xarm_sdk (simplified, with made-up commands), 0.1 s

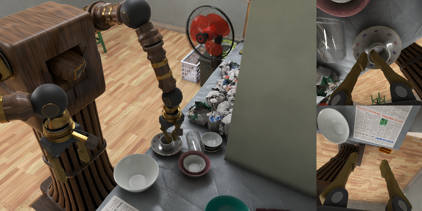R 428 -250 275, 0 0 -100, 0 -100 0, 60. L 457 160 44, -4 2 -100, -40 -91 0, 5. Camera 886 -481 829, -47 62 -63, 81 58 -4
right.set_servo_cartesian([427.8, -249.5, 275.0, 180.0, -0.2, 0.0])
right.set_gripper_position(510)
left.set_servo_cartesian([456.5, 160.0, 44.0, 180.0, 2.6, -23.8])
left.set_gripper_position(46)

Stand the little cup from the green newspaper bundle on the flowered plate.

right.set_servo_cartesian([428.3, -249.4, 274.8, 180.0, -0.2, 0.0])
left.set_servo_cartesian([456.1, 160.1, 40.4, 180.0, 2.6, -23.9])
left.set_gripper_position(156)
